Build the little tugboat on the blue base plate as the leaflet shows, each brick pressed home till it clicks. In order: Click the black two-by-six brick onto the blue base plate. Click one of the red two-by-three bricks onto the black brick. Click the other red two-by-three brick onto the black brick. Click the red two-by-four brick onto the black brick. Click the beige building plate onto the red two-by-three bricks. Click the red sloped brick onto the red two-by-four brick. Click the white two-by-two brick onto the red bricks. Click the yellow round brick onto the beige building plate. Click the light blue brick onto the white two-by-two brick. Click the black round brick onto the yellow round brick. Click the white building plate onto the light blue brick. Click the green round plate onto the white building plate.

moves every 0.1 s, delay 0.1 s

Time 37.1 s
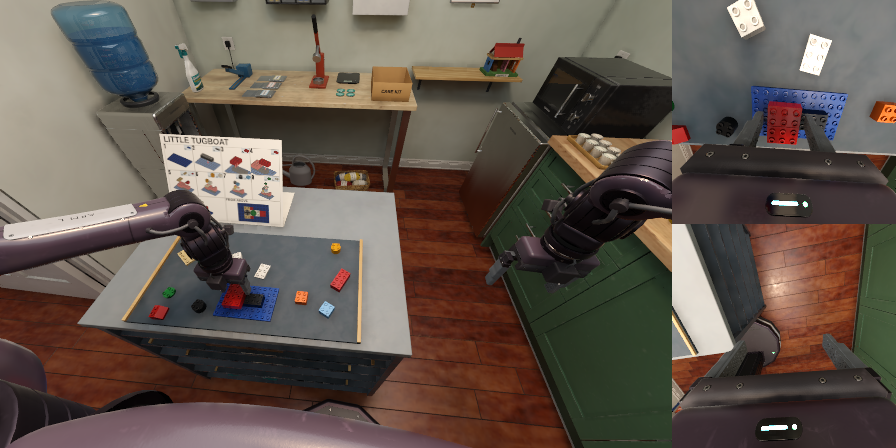C549 R601623314500600500599500484110e624525249 L435658328500600500599500490058e384561283

L537488505500506500500e520496529
L548494507500509500500e528500536
L553497507500510500500e535503539
L554499506500509500500e538503537
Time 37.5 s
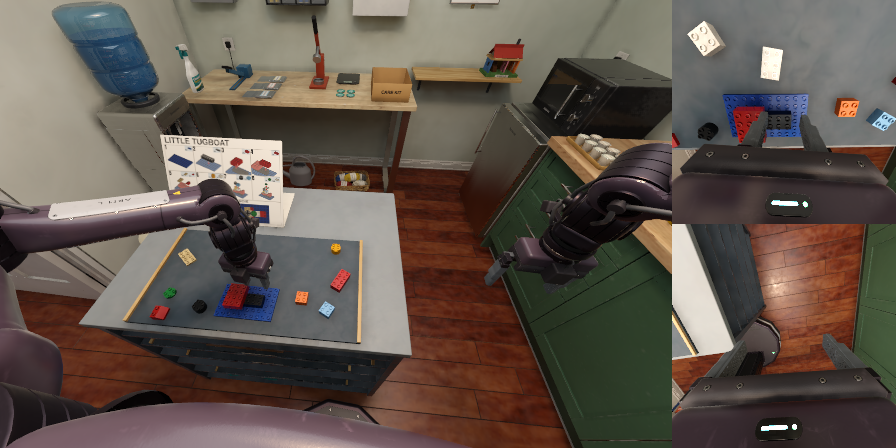C549 R601624314500600500599500484110e624525249 L452655331500600500598500479045e391561294

L553501506500509500500e541504534
L553502506500510500500e544504531
L552504506500510500500e546504527
L553505507501510499500e548505523
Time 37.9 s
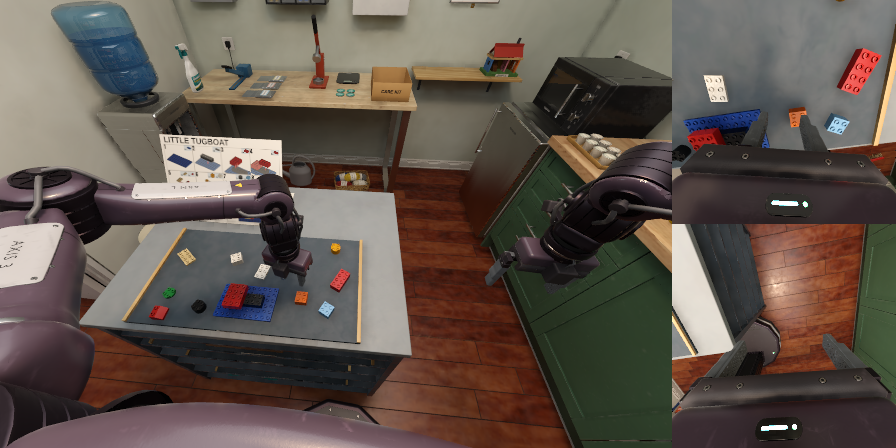C549 R601624314500600500599500484110e624525249 L476655334499600499594500465045e409562309

L550507506501509499500e549505519
L546508505500509500500
L538508504500509500500
L527508503500507499500
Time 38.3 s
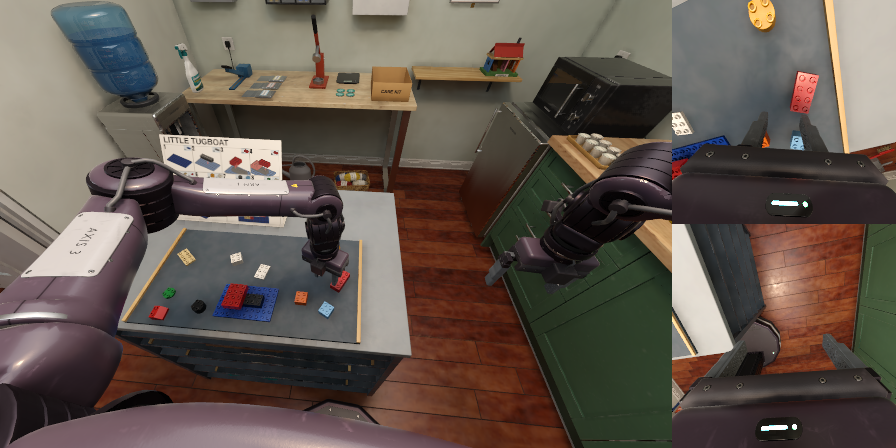C549 R600624314500600500599500484110e623525249 L498659337499600499588500452045e430564317

L516507502501505499500
L507504501
L501501500
hold
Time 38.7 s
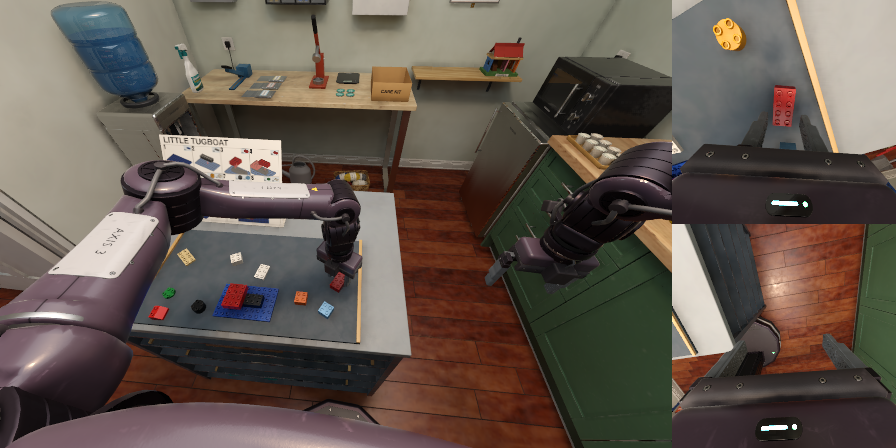C549 R600624314500600500599500484110e623525249 L505661338500600500584500446045e439566319

hold
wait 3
L498499500
hold
hold
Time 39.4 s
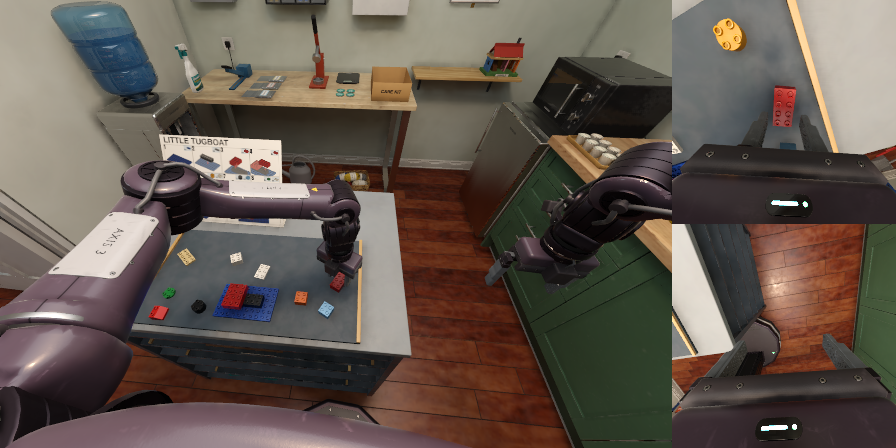C549 R600624314500600500599500484110e623525249 L505661339500600500584500446045e439566319

hold
L499509500
L499518501
L498516500
